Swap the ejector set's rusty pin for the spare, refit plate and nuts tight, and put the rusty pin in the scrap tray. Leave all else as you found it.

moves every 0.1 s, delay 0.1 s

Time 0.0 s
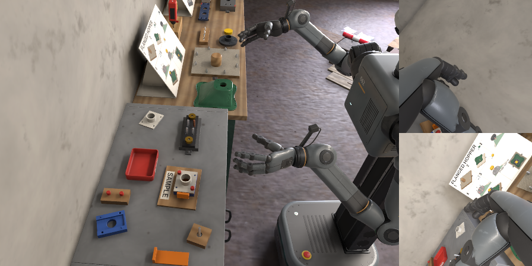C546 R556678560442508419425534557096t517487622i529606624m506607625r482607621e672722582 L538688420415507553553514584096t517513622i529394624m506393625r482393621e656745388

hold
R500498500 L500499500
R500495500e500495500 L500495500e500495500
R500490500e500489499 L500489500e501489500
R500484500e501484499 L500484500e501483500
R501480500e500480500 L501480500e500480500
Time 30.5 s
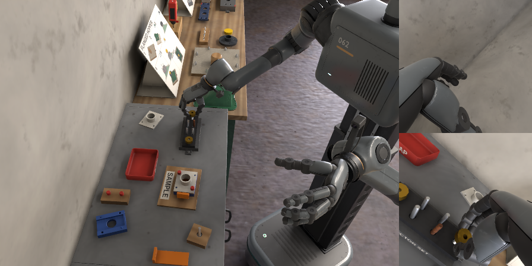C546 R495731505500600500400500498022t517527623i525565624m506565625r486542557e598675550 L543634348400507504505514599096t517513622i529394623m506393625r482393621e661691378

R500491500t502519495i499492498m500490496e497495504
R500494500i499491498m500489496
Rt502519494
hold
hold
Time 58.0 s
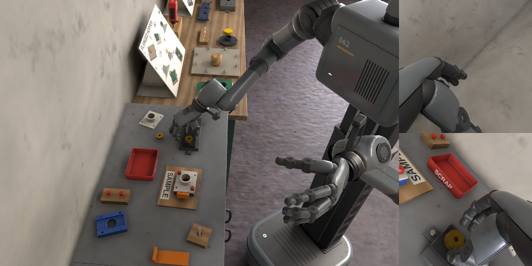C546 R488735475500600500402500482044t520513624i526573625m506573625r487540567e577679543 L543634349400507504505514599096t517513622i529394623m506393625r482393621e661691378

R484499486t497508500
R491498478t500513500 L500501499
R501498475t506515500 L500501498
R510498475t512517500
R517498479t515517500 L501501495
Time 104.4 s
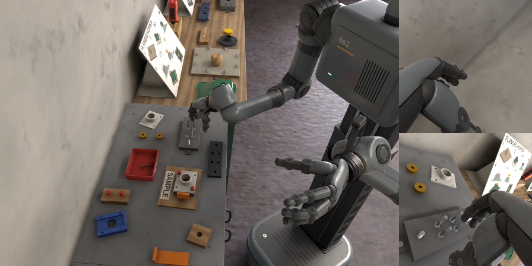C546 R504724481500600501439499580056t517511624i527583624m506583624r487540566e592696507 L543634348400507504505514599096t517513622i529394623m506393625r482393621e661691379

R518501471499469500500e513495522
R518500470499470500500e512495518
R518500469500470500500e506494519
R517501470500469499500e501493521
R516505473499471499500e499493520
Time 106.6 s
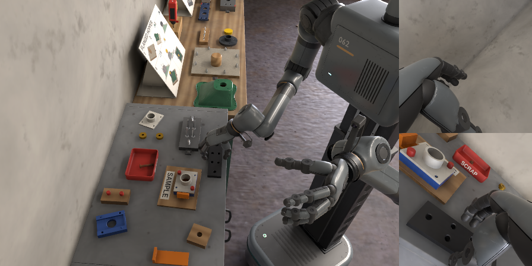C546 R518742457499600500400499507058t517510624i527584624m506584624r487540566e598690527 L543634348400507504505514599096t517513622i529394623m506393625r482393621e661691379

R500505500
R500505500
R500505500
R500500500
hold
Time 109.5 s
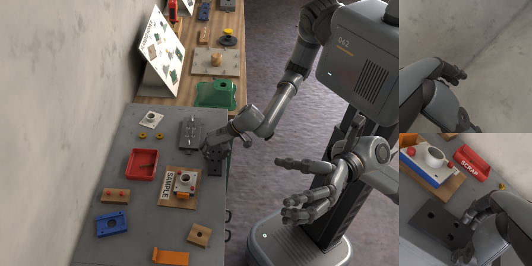C546 R518741457499600500400499507044t516516624i526576625m506576625r487541558e598690527 L543634348400507504505514599096t517513622i529394623m506393625r482393621e661691379

R500481500
R500487500
R500494500
hold
hold
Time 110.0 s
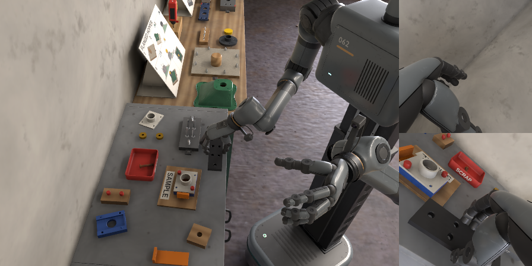C546 R518734457499600500400499507044t516516624i526576625m506576624r487542557e598690527 L543634348400507504505514599096t517513622i529394623m506393625r482393621e661691379

R500490500
R499480501
R492475510
R484476521e492496511
R477485531e492493516
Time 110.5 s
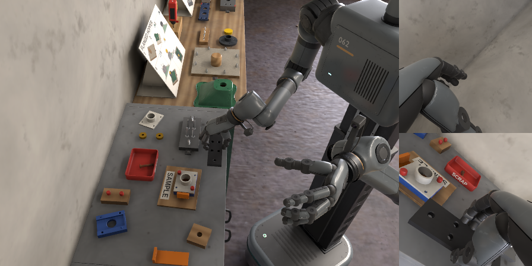C546 R516727458499600500400499507044t517516624i526576625m506576624r487542557e598690527 L543634348400507504505514599096t517513622i529394623m506393625r482393621e661691379

R473495537e494491518
R471499540e495491518
R471499539e494491516
R473499537e494491515
R476500534e494492513
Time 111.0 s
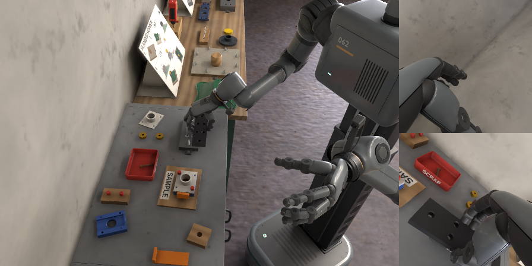C546 R502723478500600500400500507044t517516624i526576625m506576624r487542557e594686536 L543634349400507504505514599096t517513622i529394623m506393625r482393621e661691379

R484504523e497495508
R491507513
R497505505
hold
hold
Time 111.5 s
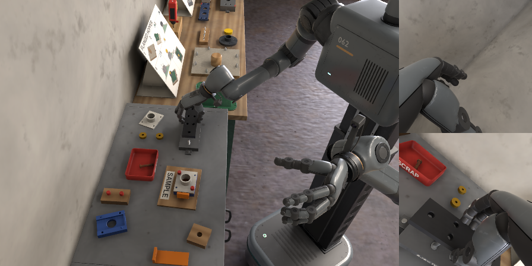C546 R494726489500600500400500507044t517516624i526576625m506576624r487542557e592683540 L543634349400507504505514599096t517513622i529394623m506393625r482393621e661691379

hold
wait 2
R500500499
R500502499
R500503500
R500504500
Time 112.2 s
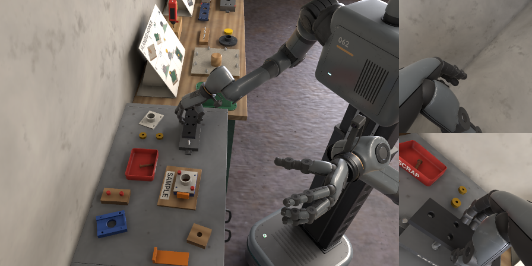C546 R494727488499600500400499507044t517516624i526576625m506576624r487542557e592684540 L543634348400507504505514599096t517513622i529394623m506393625r482393621e661691379

R500505500
R500505500
R501504500
R501504500
R501505500
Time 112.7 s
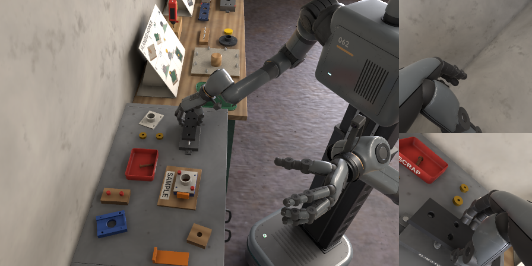C546 R494729489499600500400499507044t517516624i526576625m506576624r487542557e593684539 L543634348400507504505514599096t517513622i529394623m506393625r482393621e661691379

R500505500
R500505500
R500504500
R501504500
R501504500
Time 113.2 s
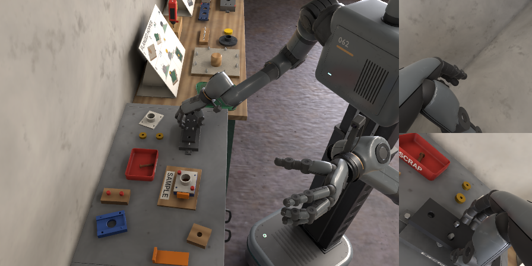C546 R494733489499600500400499507044t517516624i526576625m506576624r487542557e593684539 L543634348400507504505514599096t517513622i529394623m506393625r482393621e661691379

R501505500
R500505500
R500505500
R501504500
R501504500
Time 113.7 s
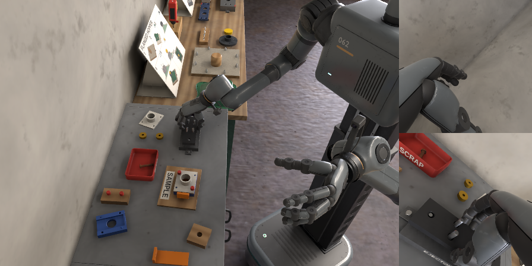C546 R494736489499600500400499507044t517516624i526576625m506576624r487542557e594685538 L543634348400507504505514599096t517513622i529394623m506393625r482393621e661691379

R501505500
R501505500
R501505500
R501505500
R501505500
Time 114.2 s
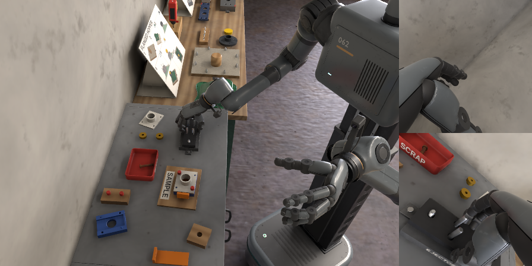C546 R494739489499600500400499507044t517516624i526576625m506576624r487542557e594685537 L543634348400507504505514599096t517513622i529394623m506393625r482393621e661691379

R501504500
R500499500
hold
hold
hold
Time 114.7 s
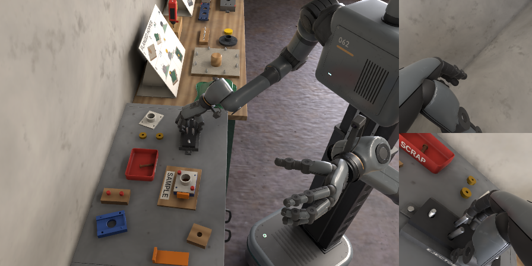C546 R494739488499600500400499507044t517516624i526576625m506576625r487542557e594685537 L543634348400507504505514599096t517513622i529394623m506393625r482393621e661691379

hold
hold
hold
R501500500t503524495i499487497m500488497r500501499
R501501500t501509499i500495499m500495499
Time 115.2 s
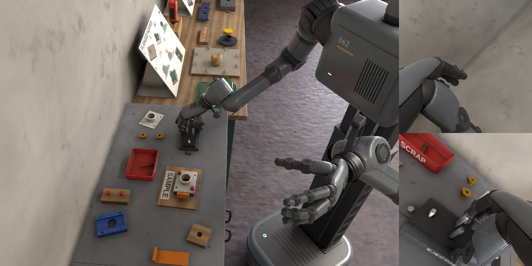C546 R494739489499600500400499507044t517516624i526576625m506576625r487542557e594685537 L543634348400507504505514599096t517513622i529394623m506393625r482393621e661691379

Rt500499500i500501500m500501500r500499500
R501500500t500499500i500501500m500501500r500499501
Rt500498500i500502500m500502500
R500497500t500498500i500502500m500502500
R500489500t500495500i500504500m500505500r500500501
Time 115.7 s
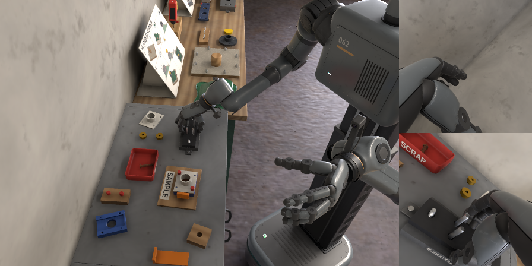C546 R494739489499600500400499507049t517514624i526579625m506579625r487542557e594685537 L543634348400507504505514599096t517513622i529394623m506393625r482393621e661691379

R499480500t500496500i500504500m500505500r500499505
R496470500501498500500t500498500m500503500r500498506
R489465499500495500500r500499506
R474474497500489500500r500500504
R459488496500483500500r500500503
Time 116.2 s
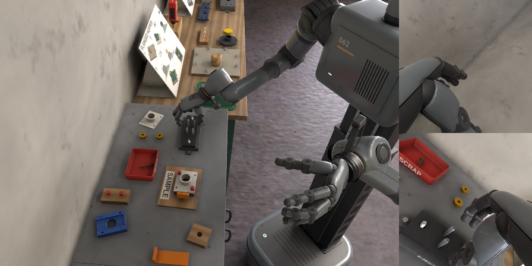C546 R492727488499600500400499503057t516510624i527583625m506584625r487540563e591684539 L543634348400507504505514599096t517513622i529394623m506393625r482393621e661691379

R452497496500481499500m500499500
R451500496500480499500t500501500
R451500496500479500500r500500501
R452499495500480500500
R453500495499480500500
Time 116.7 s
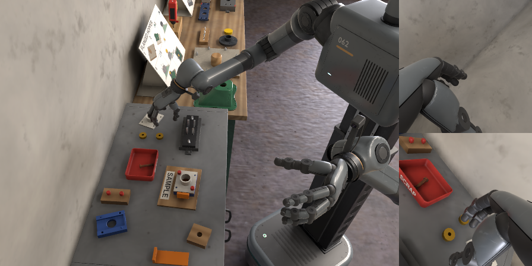C546 R468724486500600501405501468056t516510624i527583625m506583625r487540566e567677541 L543634348400507504505514599096t517513622i529394623m506393625r482393621e661691379

R455503496499481500500
R466516498500486501500
R480529499500492501500
R493530499
R499521500
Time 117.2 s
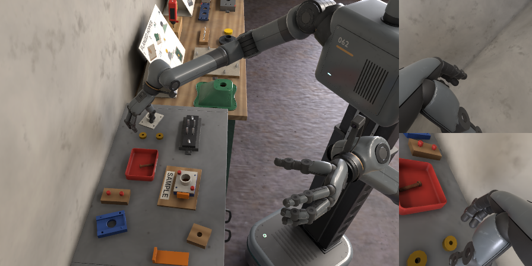C546 R447730484500600501418501442056t516510624i527583625m506583625r487540567e549670533 L543634348400507504505514599096t517513622i529394623m506393625r482393621e661691379

R502511500
R501503500
hold
hold
R500508500500499500500t500505500i500495500m500495500
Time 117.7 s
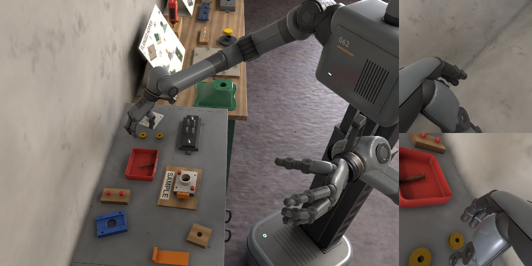C546 R447736484500600501418500442056t516510624i527583625m506583625r487540567e548672530 L543634348400507504505514599096t517513622i529394623m506393625r482393621e661691379

R500514500
R500516500i500495500m500495500
R500514500t500499500i500499500m500499500
R501509499t501507499i500496499m500496499r500500499
Rt500501500i500498500m500498500r500500499
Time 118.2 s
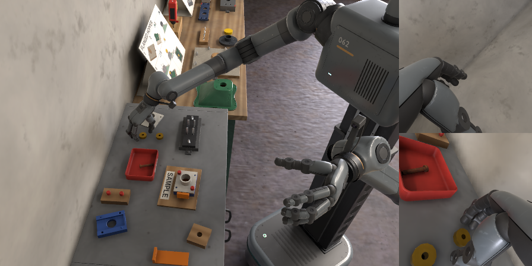C546 R447742484500600501419500442047t517515624i526578625m506578625r487540567e548673528 L543634348400507504505514599096t517513622i529394623m506393625r482393621e661691379

Rt501506500i500497500m500496500
Rt500499500i500500501m500501500r500500501
Rt500502500i500498500m500498500r500500501
Rt500504500i499495500m500495500
Ri499494500m500495500
Rt500504500i499495500m500495500
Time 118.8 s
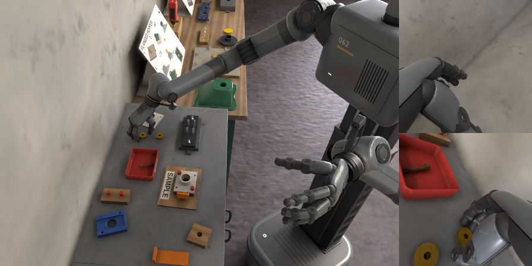C546 R447743484500600501419500442037t517519624i526574625m506573625r487540567e548673527 L543634348400507504505514599096t517513622i529394623m506393625r482393621e661691379

Rt500504500i499494500m500495500
R500500500t500504500i499494500m500495500
Rt500504500i499494500m500495500
Rt499500500i499494500m500495500
Rt500507499i500496499m500497499r500500499
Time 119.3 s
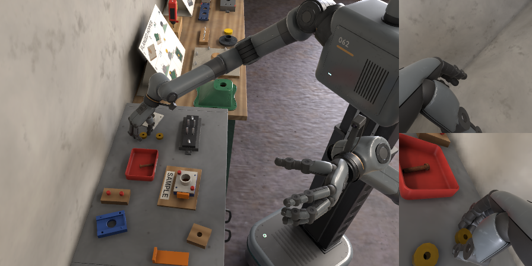C546 R447743484500600501419500442024t517525624i525565625m506566625r487540567e548673527 L543634348400507504505514599096t517513622i529394623m506393625r482393621e661691379

Rt501515496i500494497m500495497r500500497
Rt502522494i499492497m500493497
R500495500m500493497r500500497
R500489500i499489497m500491496r500500497
R500483501r500500497
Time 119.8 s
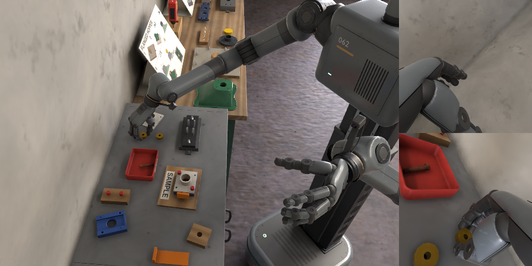C546 R447742484500600501419500442021t517527623i525564625m506565625r487540564e548673528 L543634348400507504505514599096t517513622i529394623m506393625r482393621e661691379

R500480501r500500497
R500482500
R500486499m500491497r500500497
R500493499
R500497500
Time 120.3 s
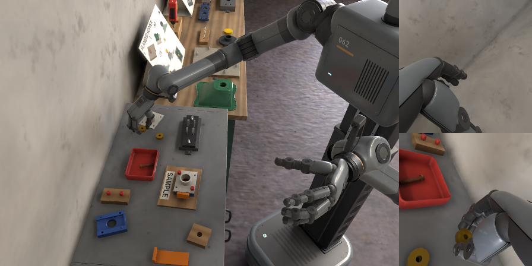C546 R447734484500600501419500442021t517527623i525564625m506565624r487540560e548671531 L543634348400507504505514599096t517513622i529394623m506393625r482393621e661691379

Rr500501499
hold
R500498500
R500489500r500501499
R503479499
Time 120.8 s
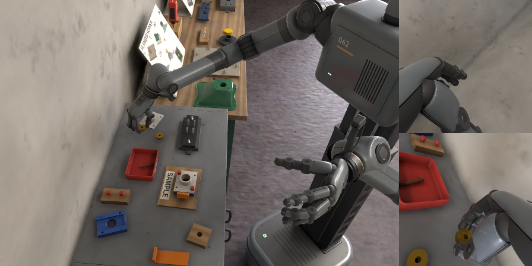C546 R447732484500600501419500442021t517527623i525564625m506565624r487541558e548671531 L543634348400507504505514599096t517513622i529394623m506393625r482393621e661691379

R519478495500495500500
R536482490499490499500
R547490488500487499500
R551496487500486500500
R552499486500486499500e523494523
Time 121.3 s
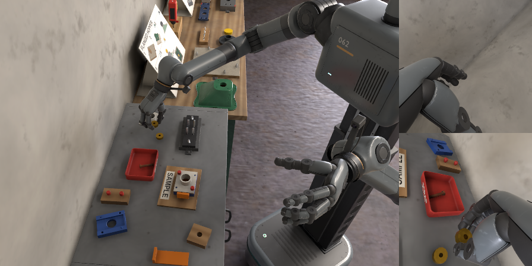C546 R463724480500600501429500430021t517527623i525564625m506565624r487542557e555669541 L543634348400507504505514599096t517513622i529394623m506393625r482393621e661691379

R552501486500485499500
R550502486500485499500
R546504487500487499500
R530511492500492499500
R513517497
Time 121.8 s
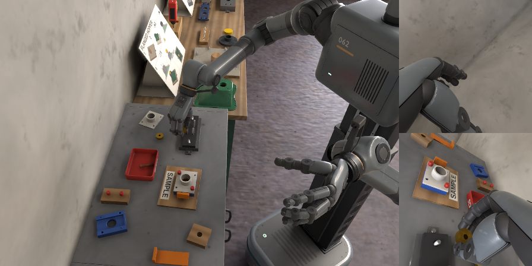C546 R489725473500600501448501415021t517527623i525564625m506565624r487542557e567666551 L543634348400507504505514599096t517513622i529394623m506393625r482393621e661691379

R503513499
hold
R499500500500499500500
R500499500
hold
